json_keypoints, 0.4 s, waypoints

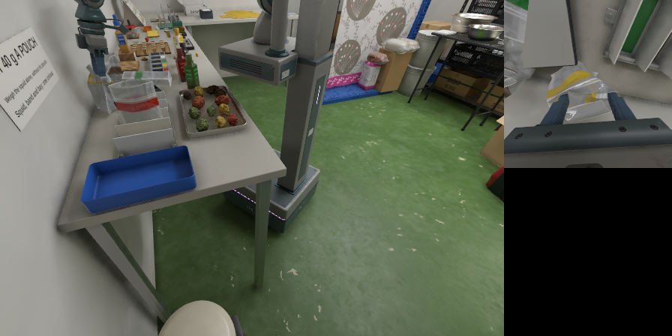R 315 631 962, 5 23 -97, -98 21 -1, 63. Base. Camera -574 931 1236, 46 -59 -66, -78 -62 0
{"arm": {"points": [308.7, 604.1, 1078.9, 355.8, 622.4, 962.4, 274.6, 639.9, 961.9]}, "base": [0.0, 0.0, 0.000]}

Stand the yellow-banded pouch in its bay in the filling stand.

{"arm": {"points": [325.0, 604.7, 1098.3, 374.2, 627.2, 982.4, 287.3, 642.4, 982.0]}}
